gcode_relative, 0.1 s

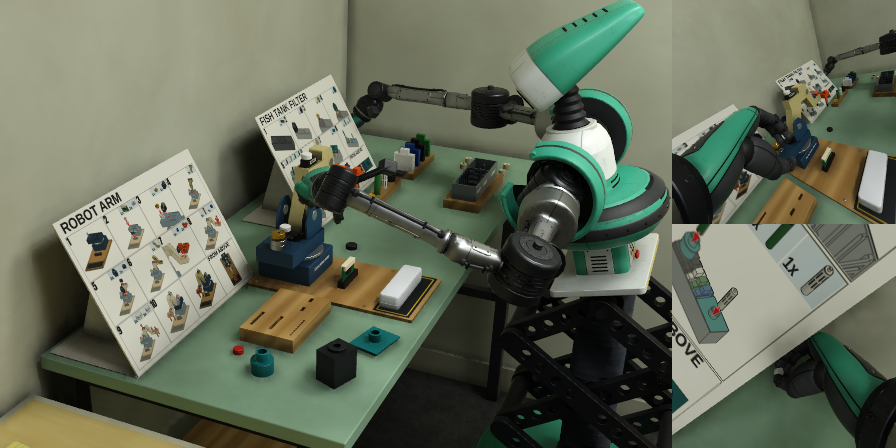R 760 -376 15, 1 0 -100, 93 36 1, 7, tips 15 36 124, 24 58 125, 7 57 125, -10 40 61, -21 40 55. L 449 412 231, 8 -52 -85, -70 58 -42, 27, tips 14 -26 125, 24 -68 125, 7 -68 125, -10 -40 66, -22 -39 59. Base. Camera -161 1858 910, 35 -84 -41, -92 -39 2

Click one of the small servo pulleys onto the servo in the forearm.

T1 G91 G1 X0.0 Y0.0 Z0.0 A0.0 B0.0 C0.0 S0.0
T1 M100 (ring) 0.0 0.0 -1.0
T1 M100 (little) -0.6 -0.2 -1.4
T2 G91 G1 X0.0 Y0.0 Z0.0 A0.0 B0.0 C0.0 S27.8
